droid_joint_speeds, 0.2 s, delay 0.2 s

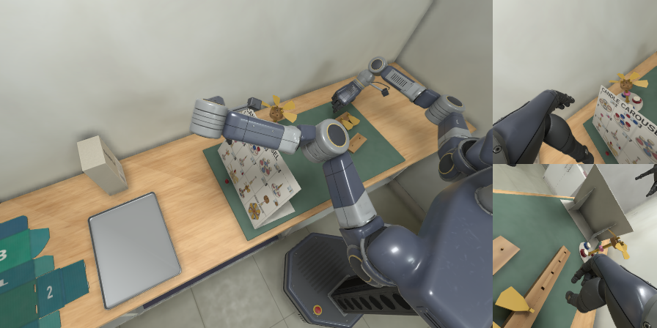R joints 52 80 -82 51 116 -83 -100, 573 -329 132, 20 2 -98, -3 100 1, 8, tips 15 31 124, 15 64 126, 6 44 74, -10 40 66, -22 39 60. L joints -9 112 75 59 -55 -107 -57, 601 289 418, 2 -23 -97, -93 35 -10, 96, tips 15 12 123, 21 -106 124, 4 -106 125, -13 -107 122, -28 -104 102. Torso joints 566. Base. Camera 198 537 981, 39 -33 -86, -60 -80 4

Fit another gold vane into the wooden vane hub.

[0.03, -0.10, -0.06, -0.24, -0.04, -0.04, -0.25, 0.91, 0.000, 0.000, 0.000, 0.000, 0.000, 0.000, 0.000, 0.000, 0.000, 0.000, 0.000, 0.000, 0.000, 0.000, 0.000, 0.00, -0.01, 0.00, 0.01, 0.00, 0.00, -0.01, 0.00, 0.000, 0.000, 0.000, 0.000, 0.000, 0.000, 0.000, 0.000, 0.000, 0.000, 0.000, 0.000, 0.000, 0.000, 0.000, 0.004, 0.000, 0.000, 0.00]
